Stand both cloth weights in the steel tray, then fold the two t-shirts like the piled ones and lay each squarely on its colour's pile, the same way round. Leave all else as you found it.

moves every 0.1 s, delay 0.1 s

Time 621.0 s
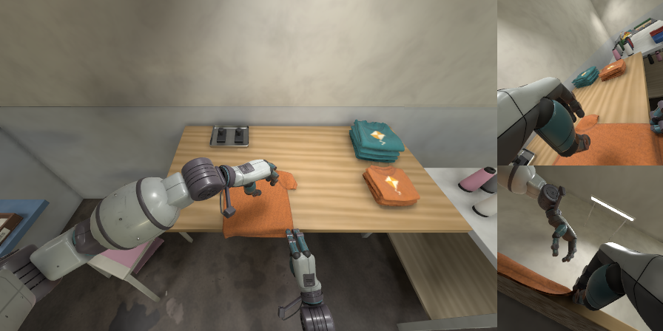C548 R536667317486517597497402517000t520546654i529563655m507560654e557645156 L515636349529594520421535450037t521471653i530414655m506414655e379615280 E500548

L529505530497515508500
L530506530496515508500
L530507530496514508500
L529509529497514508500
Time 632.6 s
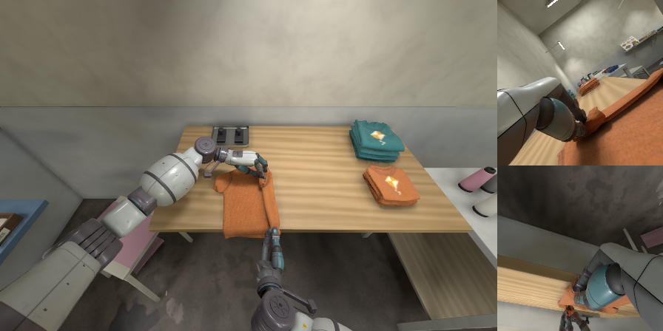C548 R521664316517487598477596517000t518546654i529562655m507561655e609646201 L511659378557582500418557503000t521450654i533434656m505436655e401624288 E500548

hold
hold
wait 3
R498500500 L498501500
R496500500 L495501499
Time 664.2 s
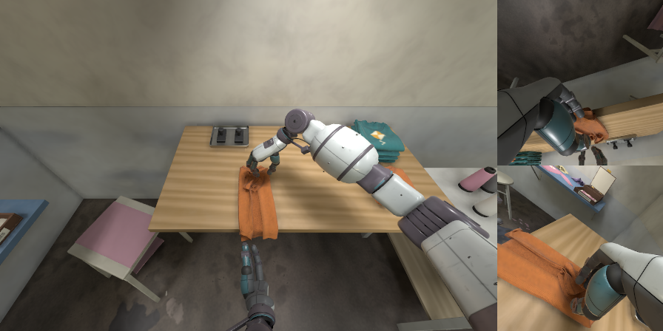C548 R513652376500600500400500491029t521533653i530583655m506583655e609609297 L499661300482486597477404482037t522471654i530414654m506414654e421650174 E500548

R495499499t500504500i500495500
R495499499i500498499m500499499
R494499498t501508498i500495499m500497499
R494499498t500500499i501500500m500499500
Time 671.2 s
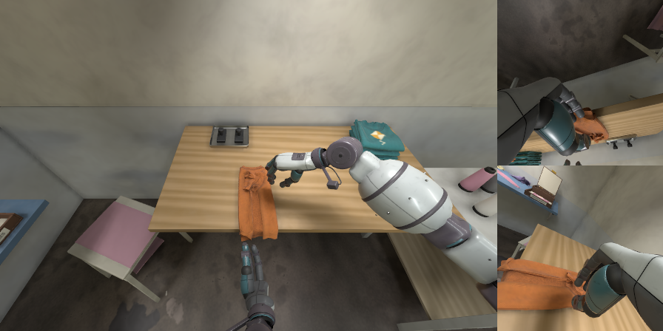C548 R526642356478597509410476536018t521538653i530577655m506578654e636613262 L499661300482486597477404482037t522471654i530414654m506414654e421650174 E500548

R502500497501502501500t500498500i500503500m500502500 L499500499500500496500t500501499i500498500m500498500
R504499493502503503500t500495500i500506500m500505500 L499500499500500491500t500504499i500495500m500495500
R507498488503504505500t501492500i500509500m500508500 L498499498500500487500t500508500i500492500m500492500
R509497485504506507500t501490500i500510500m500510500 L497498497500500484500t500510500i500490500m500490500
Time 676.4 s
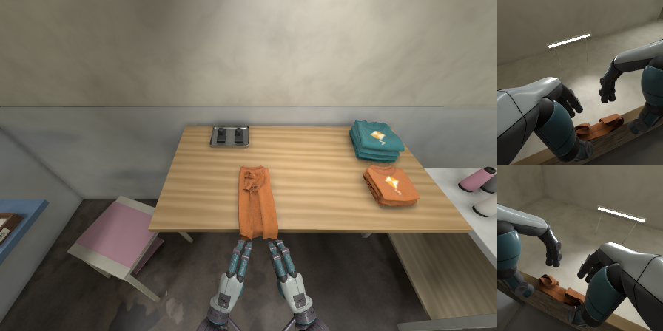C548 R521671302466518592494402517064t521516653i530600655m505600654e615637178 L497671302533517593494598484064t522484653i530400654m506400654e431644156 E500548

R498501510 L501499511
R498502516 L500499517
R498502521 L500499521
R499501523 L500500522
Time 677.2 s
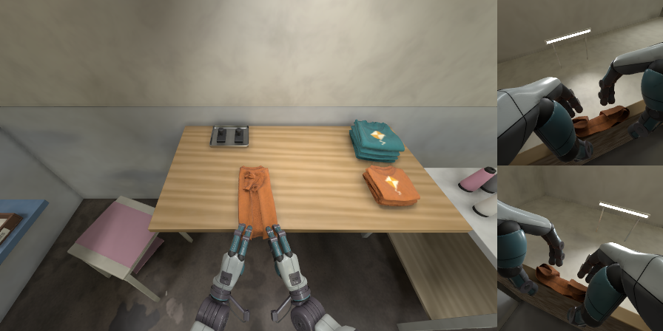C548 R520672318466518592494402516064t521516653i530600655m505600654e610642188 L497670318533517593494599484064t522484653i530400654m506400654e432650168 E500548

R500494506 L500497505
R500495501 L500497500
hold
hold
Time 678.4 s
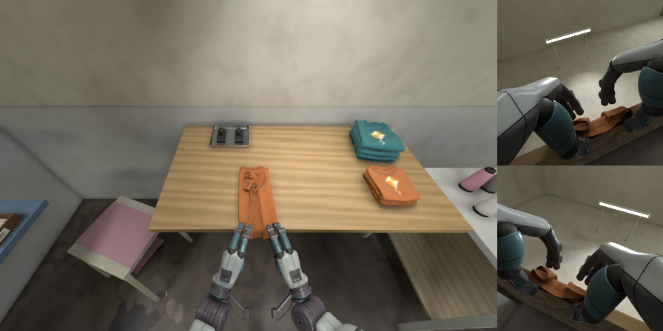C548 R520669317466518592494402517049t522523653i530592655m506593654e612641187 L497669317533517593494598484049t522477653i530408654m506408654e432650166 E500548

R500498498t500504500i500495500m500495500e500499499 L500498499t500497500i500504500m500505500
Rt500504500i500495500m500495500e500500499 L500499499t500497500i500504500m500505500
Rt500504500i500495500m500495500 L500499499t500496500i500504500m500505500
R500499500t500504500i500495500m500495500 Lt500496500i500504500m500505500
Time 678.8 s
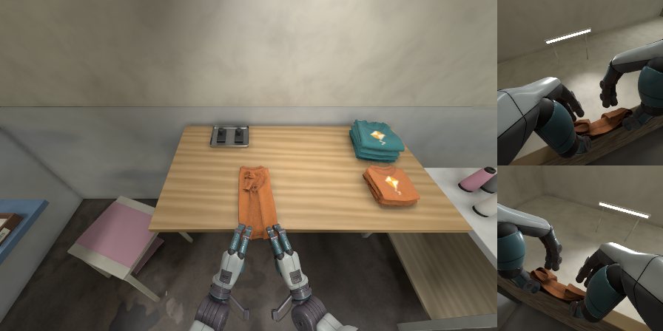C548 R520669317466518592494402517038t522527653i530586655m506586654e612641186 L497668317533517593494598484040t522474653i530413654m506414654e432649166 E500548

Rt500504500i500495500m500495500 L500499500t499496500i500504500m500505500
R500499500t500504500i500495500m500495500 Lt499496500i500504500m500505500
R500499500t500505500i500495500m500495500 L500499500t500496500i500504500m500505500
R500498500t499505500i500495500m500495500 L500499500t500496500i500504500m500505500
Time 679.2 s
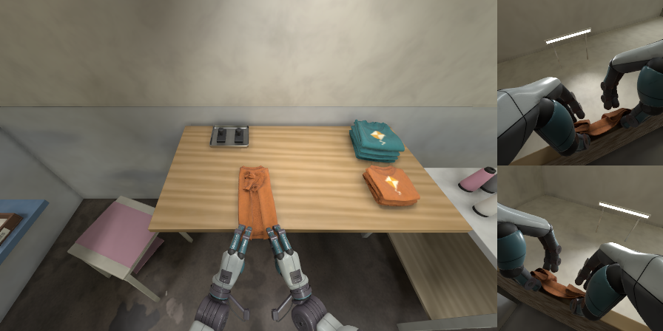C548 R520668317466518592494402517028t522532653i530580655m506580654e612641186 L497668317533517593494598484030t521469653i530418654m506420654e432649166 E500548

Rt499505500i500495500m500495500 L500499500t500496500i500504500m500505500
R500499500t500505500i500495500m500495500 L500499500t500496500i500504500m500505500
R500499500t500505500i500495500m500495500 L500499500t500496500i500504500m500505500
Rt500505500i500495500m500495500 L500499500t500495500i500504500m500505500
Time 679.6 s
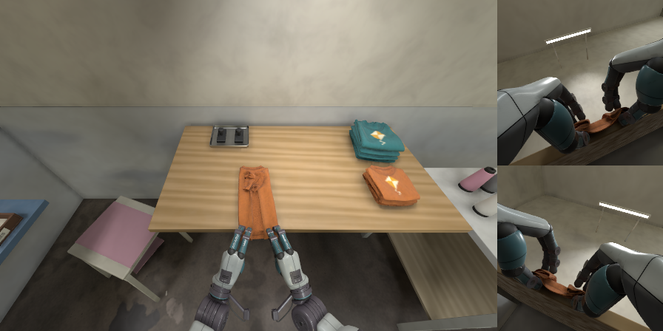C548 R520668316466518592493402517015t521538653i530574655m506574654e612641186 L497667317533517593494598484020t522465653i530423654m506426654e432649166 E500548

Rt500505500i500494500m500495500 Lt500495500i500505500m500505500
Rt500505500i500494500m500495500 L500499500t500495500i500505500m500505500
R500499500t500505500i500494500m500495500 Lt500495500i500505500m500505500
Rt500505500i500494500m500494500 Lt500495500i500505500m500505500
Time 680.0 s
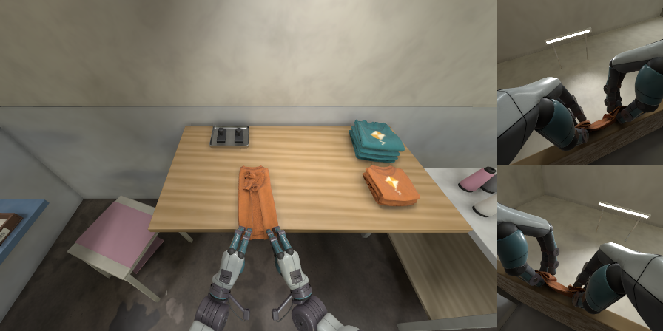C548 R520667316466518592494402517003t522544654i530567655m506568655e612641186 L497667317533517593494598484007t522458653i530429655m506433655e432649165 E500548

Rt500506500i500494499m500494500 Lt500495500i500505500m500505500
Rt500507499m500494499 Lt500495500i500505500m500505500
Rt500509498i500493498m501496498 Lt500494500i500506500
Rt501520493i499485495m501492496 L500500500t500493499i500507499
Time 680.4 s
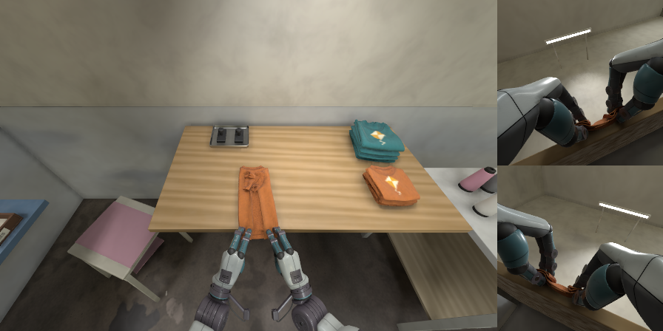C548 R520667316466518592493402517000t522544655i530565656m505565656e612641186 L497667317533517593494598484001t522456654i530433655m506436656e432649165 E500548

Rt503530488i498479491m501488494 Lt500491498i500506498m500505498
Rt503533487i498477490m501488494 Lt501480494i499513495m501508496
Lt503470489i499519492m501512494
Ri494482492 Lt503467487i499521491m501513493
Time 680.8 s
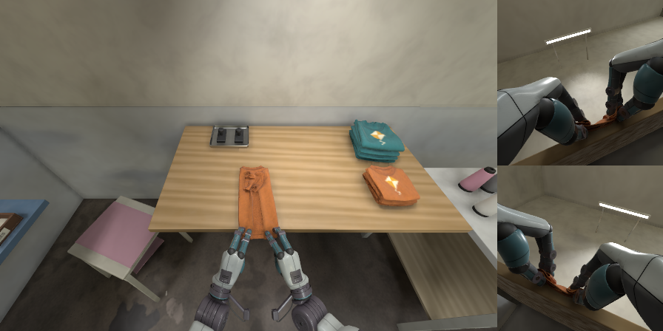C548 R520667316466518592493402516000t520547654i533561655m505564655e612641186 L497667317533517593494598484000t521455654i529435655m506436656e432649165 E500548

Ri496480491
hold
Lt504468487m503511494
hold
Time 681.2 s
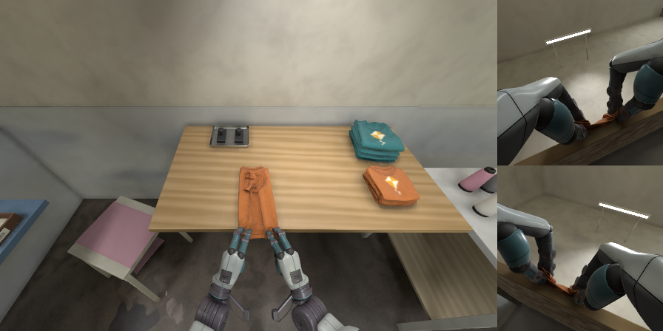C548 R520667316466518592493402516000t519547654i532562655m506564655e612641186 L497667316533517593494598484000t520454654i528435655m504438656e432649165 E500548

Re494502495
R499500501e482505484
Re473507477
Re470507476
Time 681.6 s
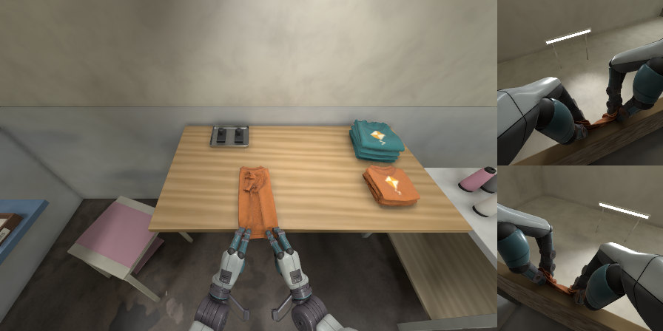C548 R520667316466518592493402516000t519547654i532562655m506564655e609642183 L497667316533517593494598484000t521454654i528435655m507437656e432649165 E500548

Re469506478
Re469506479
Re468505481
Re468504483
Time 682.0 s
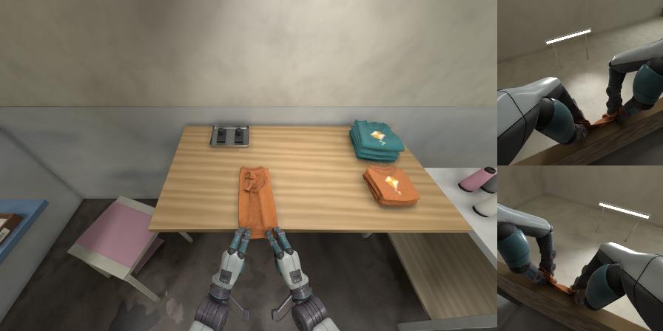C548 R520667316466518592493402516000t519547654i532562655m506564655e593645170 L497667316533517593494598484000t521454654i528435655m507437656e432649165 E500548

Re467504484
R500499501499501501500e471503485 L500498501499500500500
R500492501496501501500e485498487 L500491502496500500500
R500483504492500500500e497495488 L499483503492500500500
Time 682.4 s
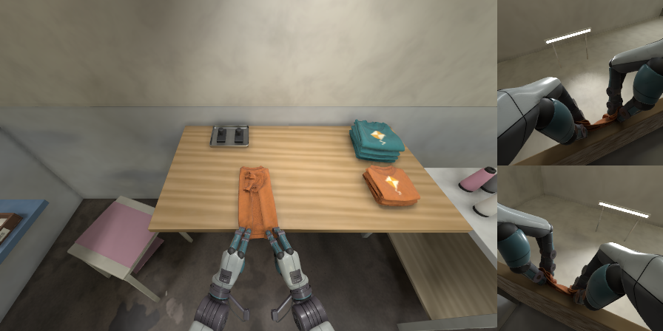C548 R520666317466520592494402519000t519547654i532562655m506564655e582645164 L497665317533520592494598481000t521454654i528435655m507438656e432649164 E500548

R500476507487500500500e501493488 L499476506487500500500
R500472510485500500500e500494489 L500472510484500500500
R499470514484500500500e497498495 L499471514484500500500
R499473517483500500500 L498474517483500500500
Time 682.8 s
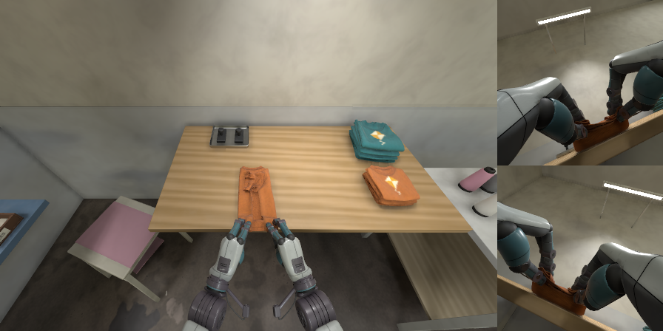C548 R519656321466539586494408539000t519547654i532562655m506564655e581644161 L497655321534539586494592460000t521454654i528435655m507438656e433647161 E500548

R499474520483500500500 L499475520483500500500
R499475521483500500500 L499475522484500500500
R499476522484500500500 L499476522484500500500
R499476522484500500500 L499476522484499500500
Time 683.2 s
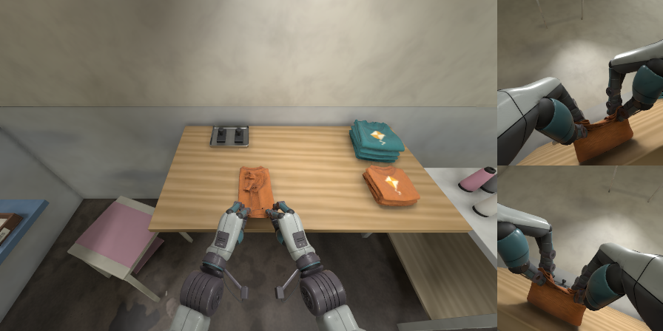C548 R519646330466559573494421561000t519547654i532562655m506564655e577648167 L496645329534559573494579439000t521454654i528435655m507438655e442651167 E500548

R499476523484500500500e485518538 L500477522484500500500e520515537
R500478524484500500500e499517550 L500478523483500500500e501517550
R499480525484501500500e514514561 L499480525483500500500e488517561
R500482527484501499500e513512566 L499482527484500500500e481515569
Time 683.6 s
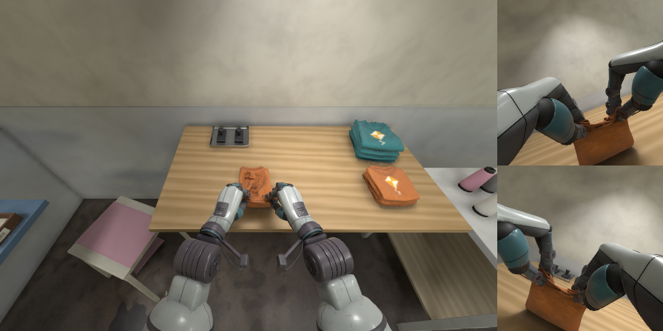C548 R519637339466575557494438578000t519547654i532562655m506564655e576655188 L496637339534575557495562422000t521454654i528435655m507438655e444658187 E500548

R501485528484500499500 L500485528485500500500e475510575
R500487529484500500500 L499487529485500500500e470504579
R499492530484500500500e505501570 L499492530484500500500e466498581
R499497531484500500500e518494571 L499497531484501500500e465491579
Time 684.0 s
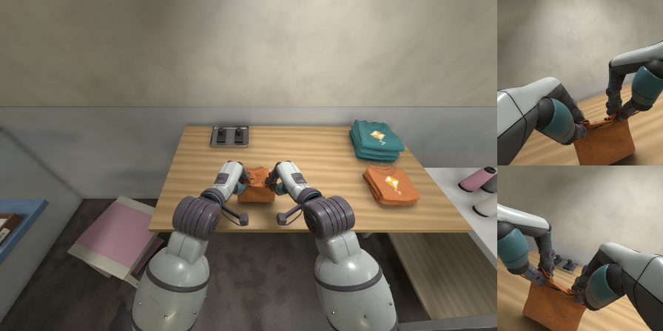C548 R518632351466586538494458590000t519547654i532561655m506564655e577658218 L496632351534586538495542410000t521454654i528435655m507438655e432660220 E500548

R501503531484500500500e513491564 L500503531484501501500e467485572
R501507531484500500500 L500507530484500501500e482485562
R499509529484500500500 L499509529483500500500e499487551
R499511528483500499500 L499512528483501499500e505488545
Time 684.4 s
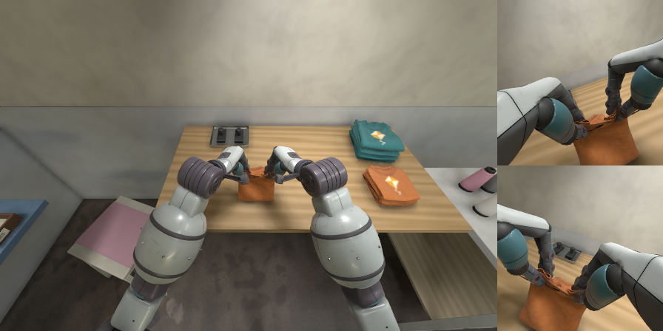C548 R518635363466593516494481598000t519547654i532561655m506564655e579655243 L495635363533593516495519402000t521454654i528435655m507438655e424654247 E500548

R500513527483500499500 L500513527483501500500e498484545
R500516526483500500500 L500516525483500500500e493482543
R500516525483500500500e494486539 L499516524483500500500e499483538
R500517524483500500500e504482539 L499517523483500500500e505484535
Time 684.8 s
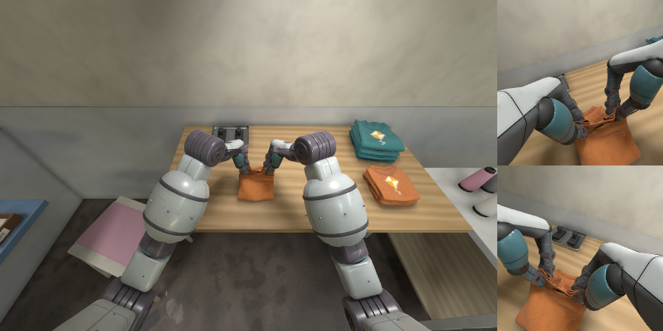C548 R518641372466594494494504600000t519547654i532561655m506564655e576651257 L495641372534594495494496400000t520454654i528435655m507438655e423648262 E500548

R500517524484501500500e509479539 L500516524484500500500e501481536
R501518523484501500500 L500517523484500500500e497478536
R500520520483500500500 L499520520483500500500e500479533
R498520516484500500500e500481530 L499521517484500500500e500480529
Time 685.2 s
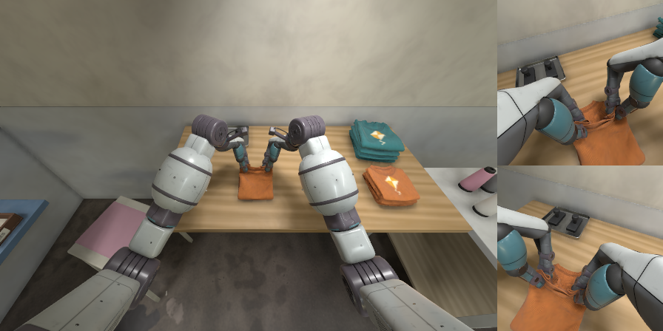C548 R517649381466589470494529595000t519547654i532561655m506564655e576643274 L495648381534589471494471405000t520454654i528435655m507438655e423640278 E500548

R499520512486500500500e507481526 L500520512486500500500e498482525
R502518509488500500500e503486520 L500517509488500500500
R501516506491501500500e496492513 L500515505491500500500
R500511504494501500500 L499511503494500500500
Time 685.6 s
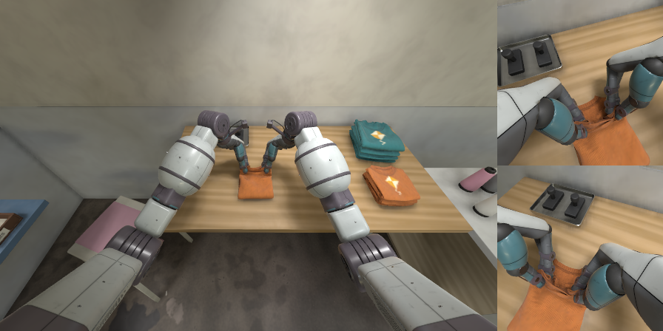C548 R517658385466580451494550586000t519547654i532561655m506564655e576634287 L494657385534580451494450414000t520454654i528435655m507438655e425632289 E500548

L499505502
R500501500
hold
hold
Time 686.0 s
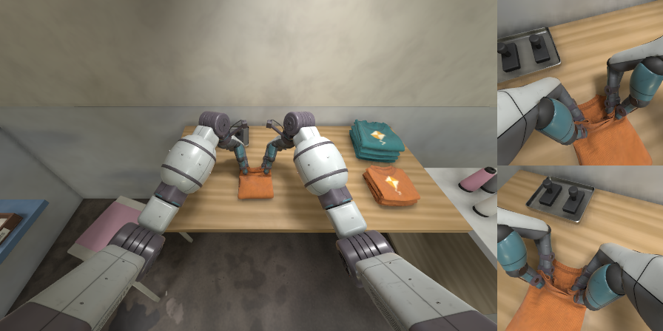C548 R517659386466579449494552585000t519547654i532561655m506564655e575634288 L494658386534579449494448415000t520454654i528435655m507438655e426631290 E500548

R499501503e502496504 L500501503e497496504
R499501507e505493507 L500501507e494492507
R499501509e506491509 L499501509e494491509
R499502508e506492508 L499502507e495492508
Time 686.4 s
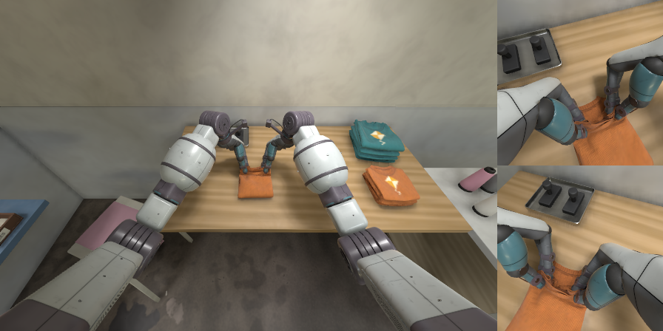C548 R517659388466579449494552585000t519547654i532561655m506564655e576632289 L494659387534579449494448415000t520454654i528435655m507438655e424630292 E500548

R500501505 L500501504e496495505
R501500502 L500499501
hold
hold
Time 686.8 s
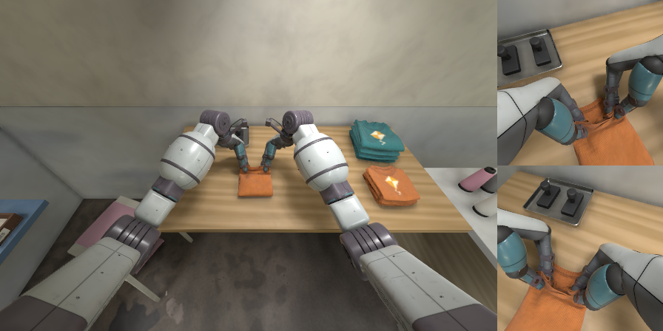C548 R517660390466579449494552585000t519547654i532561655m506564655e578630291 L494659389534579450494448415000t520454654i528435655m507438655e423628294 E500548

hold
R500499500t505527489i497484493m501491495 L500500501t504471488i501518492m500508495
R500498501t504513494i498500499m500501497 L500498502t502486494i501503498m499498498
R500497502t503496499i499512500m500512500 L500497502t501503498i501488501m499489499
R500497502501500500500t503489500i500515501m500512500 L500497502t500510500i499486500m500488500
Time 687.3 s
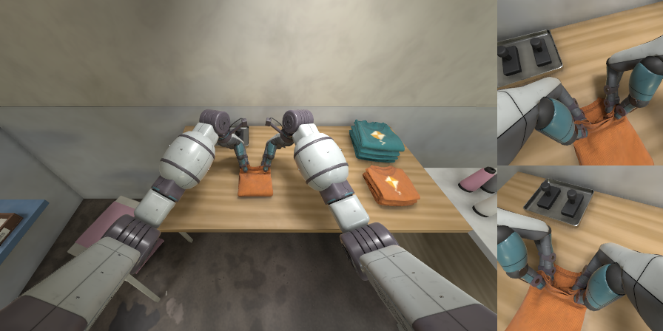C548 R517659390466579449494552585000t519547653i530563655m506564655e578630291 L494659389534579450494448415000t521454654i531435655m506437655e423627294 E500548

R501497504t503487501i500519501m500514501 L499497504501500500500t500513500i500486499m500484500
R501497507502500499500t500491501i500510500m500507500 L499497507503500500500t500509501i500493499m500490501
R501497511503500500500t500497500i500502499m500503500 L499497510504500500500t500502500i500498499m500495500
R500497513504500500500 L499498512504500500500i500501500
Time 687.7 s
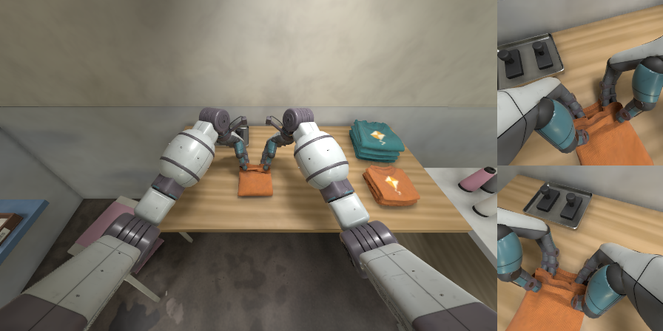C548 R517658393467581451494550586024t522536653i530582655m506580655e577629293 L494657392534581452494451413024t521464653i530420654m506420654e423626295 E500548

R501496514505500500500t500501500 L499497514504500500500m500501500
R501495514505500500500 L499496515504499500500
R502493514505500500500 L499492515505499500500
R501488513504500500500 L499487513505500500500
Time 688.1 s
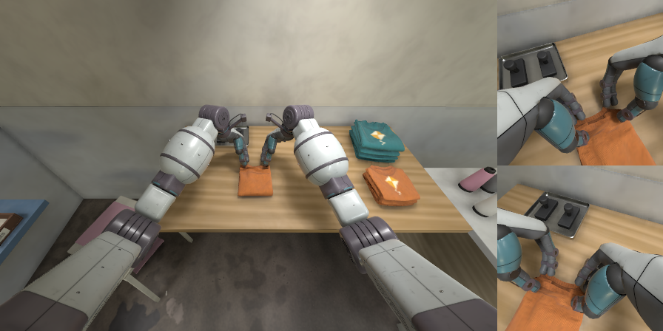C548 R517656398466583456494545589023t522536653i530580655m506580655e577627295 L493656397534583456494455411022t521463653i530421654m506421654e423625297 E500548

R501482510504500500500 L499482510504500500500
R501479507 L499480507
R501487503 L500486503501500500500
R500495502
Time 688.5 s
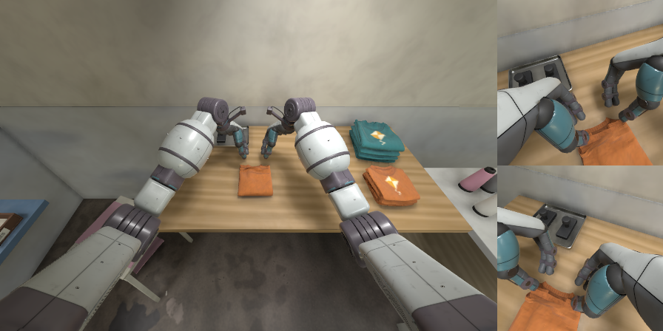C548 R518649403467585460494540591022t522537653i530580655m506580655e577625297 L493649402534585461495460409022t521463653i530421654m506421654e423622300 E500548

hold
hold
R501498499501500499500t500498500i500501500m500501500 L490495497504501502500t500502500i500498500m500498500
R503496497502500498500t500495500i500505500m500505500 L479489492508503503500t500506500i500494500m500494500
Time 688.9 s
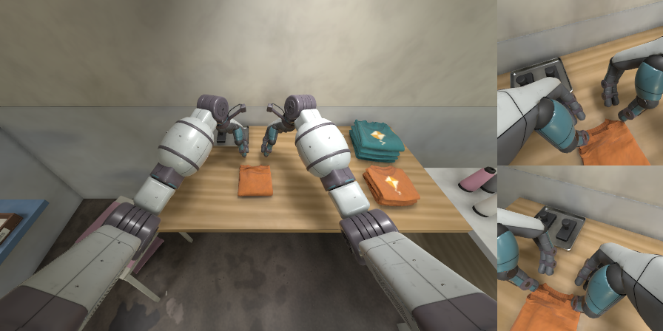C548 R518648403467585460494540591022t522537653i530580655m506580655e577624298 L493648402534586461494460408022t521463653i530421654m506421654e423622300 E500548

R504494495503500498500t500491500i500508500m500508500 L468484486512504504500t500509500i500491500m500491500
R504494494503500497500t500490500i500510500m500511500 L463482481515505505500t500511500i500489500m500489500
R503495494503500497500t500489500i500511500m500511500 L463484478516506506500t500511500i500489500m500489500
R502496495503500497500t500489500i500511500m500511500 L467488477516505506500t500511500i500489500m500489500
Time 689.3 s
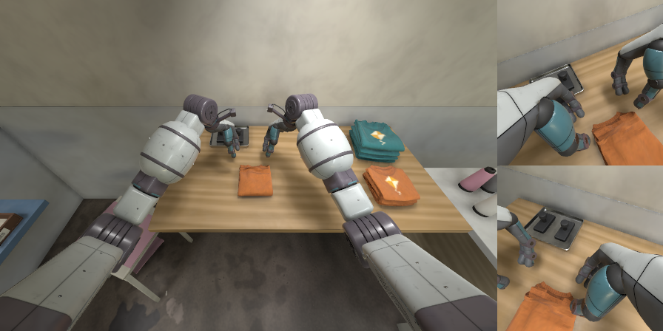C548 R520646402470588464496536593041t521527653i530589655m506589655e580625296 L478641396525594478491479403043t521473653i530410654m506410654e405626288 E500548

R501498494503502497500t500488500i500511500m500511500 L472493475516504504500t500509500i500492500m500491500
R500497494503503496500t500488500i500511500m500511500 L475496473517503502500i500495500m500495500
R499497494503503496500t500488500i500511500m500511500 L476498469517502501500
R499497494504504496500t500489500i500511500m500511500 L477499467518501500500
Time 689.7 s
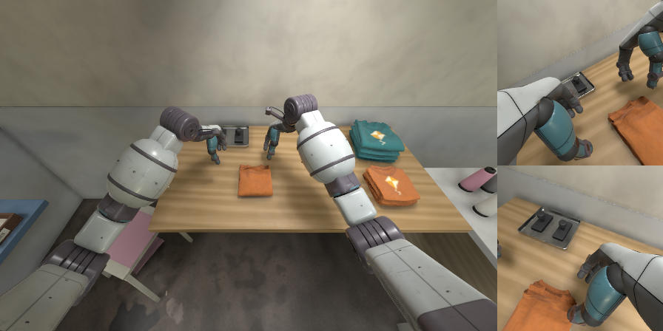C548 R520645399473591469499532595066t521515653i530601655m506602655e581627294 L467638387518598498486501401062t521483653i530401654m506400655e393629275 E500548

R498499492504504496500t500489500i500511500m500511500 L479500465518501500500
R498499492503504496500t500490500i500510500m500510500 L481501463518501501500e469506438
R498498493503504497500 L484501461518500501500e473504436
R498499493504504497500 L487502460518500500500e481505433
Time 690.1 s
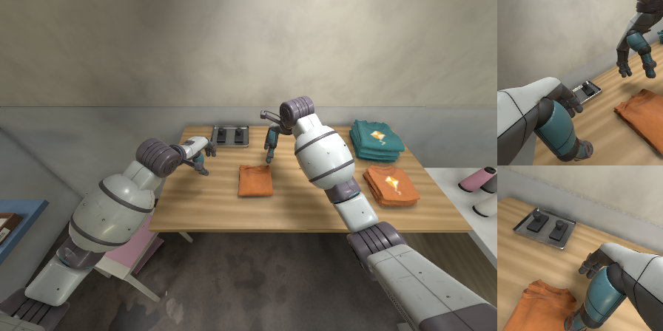C548 R520644396477594476508526596097t521499653i530617655m506617655e583630290 L458637371517594528484531406064t521484653i530400654m506400655e376634242 E500548

R497500492504505496500 L492502459517501500500e490506430
R497500491503506495500 L496503459517501500500e494503431
R496499491503506495500 L499505458516500499500e500503430
R495501490502507496500 L501508456515500498500e513508425
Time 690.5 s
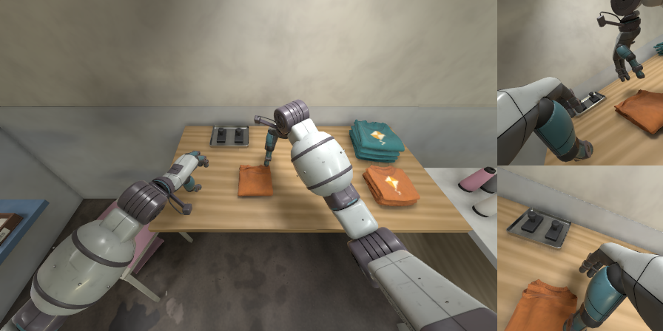C548 R519644393481597484517520597100t521498653i530618655m506618655e582632287 L455637355517584551482554418064t521484653i530400654m506400655e373635213 E500548

R494501490502508496500 L502509456515500498500
R493501490502509495500 L503512455514500498500
R492500489502509495500 L504514454514500498500
R491501488502509495500 L506516452515500497500
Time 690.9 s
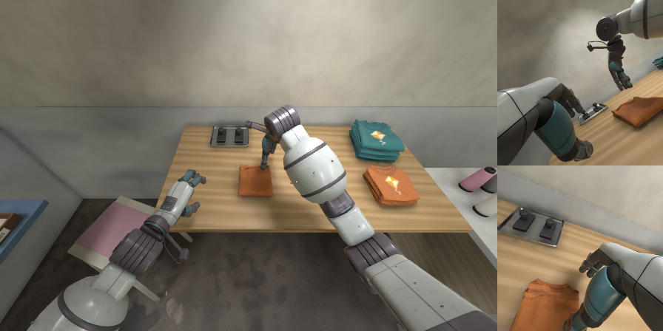C548 R516644389485598489531515594100t521498653i530618655m506618655e579635285 L457640336520570568484571431064t521484653i530400654m506400655e387638178 E500548

R490502487503509495500 L507518451516500497500
R489502486503509495500 L509520452517500497500
R488503486502510495500 L511523455516500497500
R487504485501513495500e484503500 L515526458515501497500
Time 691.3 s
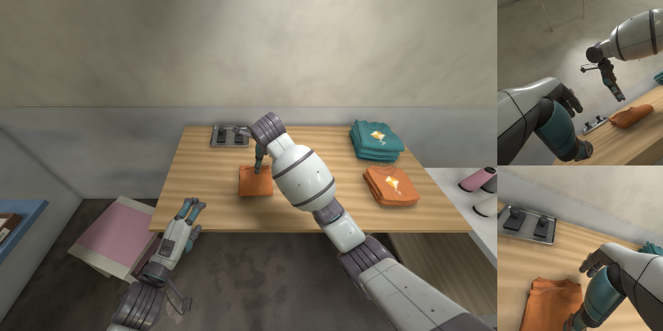C548 R512644384491599496544508589100t521498653i530618655m506618655e574637283 L461646316524551583486586451064t521484653i530400654m506400655e421635146 E500548

R486505485501515494500 L520530461514502496500
R485506485501515494500 L526533466513503495500e541494485
R486508485501515495500 L529534472512503495500e516500498
R489510489501513496500e477507495 L529532480511503496500e498506508
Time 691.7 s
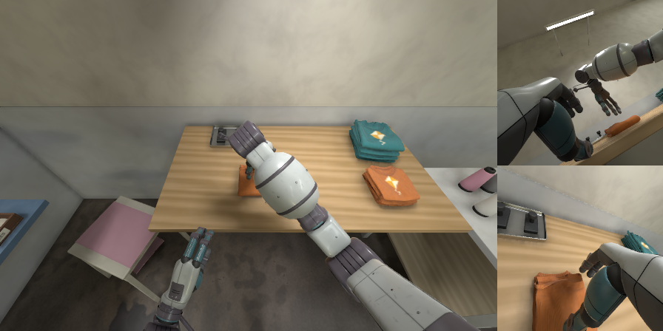C548 R506647377497600499563503577100t521498653i530618655m506618655e565639282 L470657300529531591490595471064t521484653i530400654m506400655e439633138 E500548

R491513492500510497500e469512486 L527529487509503497500e490510514
R495514495499507499500e474512485 L523523494506503497500e487511515
R497512497500504499500 L517516497503502498500e488509513
R500507499500502499500 L509509499e492505508
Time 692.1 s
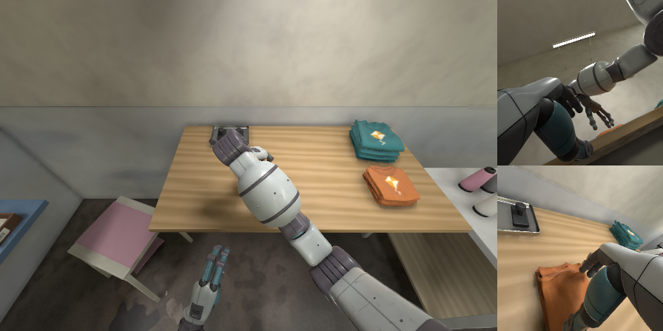C548 R504651374500600500573501568100t521498653i530618655m506618655e557643278 L480666295532518593494598483064t521484653i530400654m506400655e437636142 E500548

L503504500e496501503
hold
hold
R500501500
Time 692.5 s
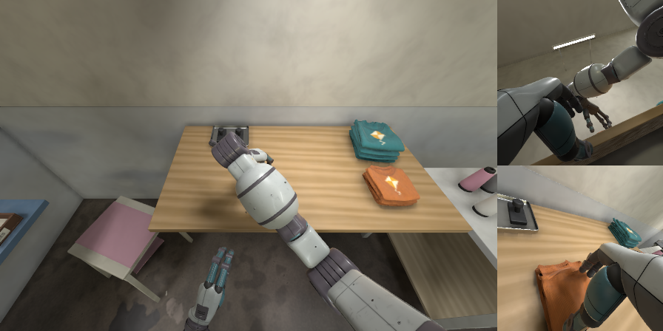C548 R504653373500600500574500567100t521498653i530618655m506618655e556643277 L483668295533518593494598484064t521484653i530400654m506400655e435637144 E500548

R500503500
R500505500
R500506500
R500506500
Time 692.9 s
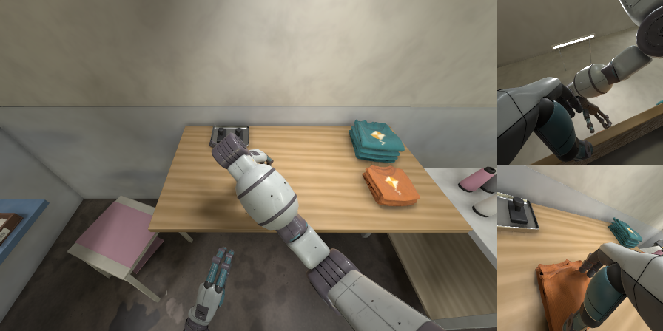C548 R504655373500600499574500567100t521498653i530618655m506618655e556644277 L483668295533518593494598483064t521484653i530400654m506400655e435637144 E500548

R500506500
R500505500
R500505500
R500506500
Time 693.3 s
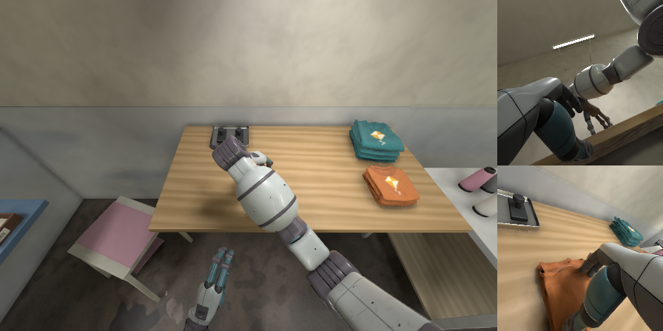C548 R504657373500600499574500567100t521498653i530618655m506618655e556644276 L483668295533518593494598483064t521484653i530400654m506400655e435637144 E500548

R500506500i500501500
R500506500t500503500i500499500m500499500
R500506500t500507501i500496501m500498500
R500506500t500507501
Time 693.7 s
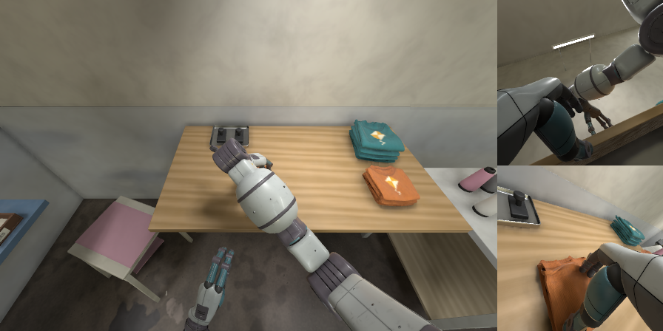C548 R504659373500600499574500567100t521498653i530619655m506618655e556645275 L483668295533518593494598483064t521484653i530400654m506400655e435637144 E500548

R500505500i500497500m500498500
R500505500t501500500i500500499
R500506500t500497499i500501499
R500507500
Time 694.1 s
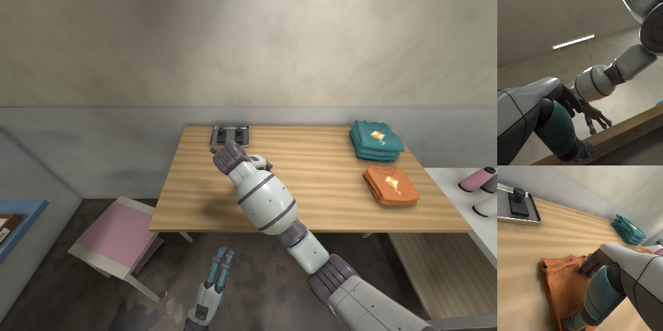C548 R504662374500600500574500567092t521503654i530615655m506616655e556645274 L483668295533518593494598483064t521484653i530400654m506400655e435637144 E500548

R500500500
Rt501500500m500499500
Ri500499500
hold
